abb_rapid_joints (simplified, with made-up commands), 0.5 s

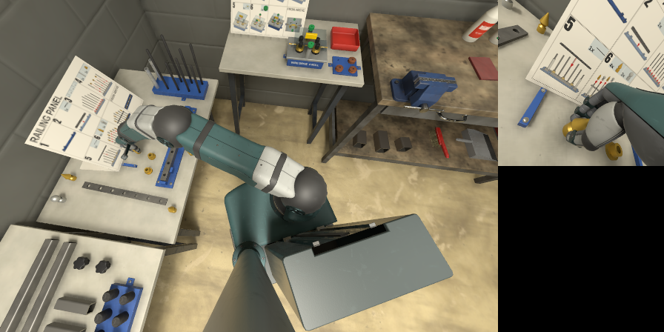R joints -50 71 61 11 0, 522 573 31, 0 0 -100, 64 76 0, 15, tips 15 28 125, 24 58 126, 6 59 126. Torso joints 648. Base. Camera -6 158 814, 35 -10 -93, -28 -96 0
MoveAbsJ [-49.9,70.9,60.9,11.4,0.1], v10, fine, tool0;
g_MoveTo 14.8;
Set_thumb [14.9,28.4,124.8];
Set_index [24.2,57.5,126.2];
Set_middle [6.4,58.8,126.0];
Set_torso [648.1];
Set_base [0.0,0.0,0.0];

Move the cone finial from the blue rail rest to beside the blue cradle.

MoveAbsJ [-49.7,67.9,63.5,11.8,0.0], v40, fine, tool0;
g_MoveTo 0.0;
Set_thumb [15.9,39.5,121.8];
Set_index [22.9,53.2,123.5];
Set_middle [6.4,55.8,124.0];
Set_base [-0.2,0.0,0.0];
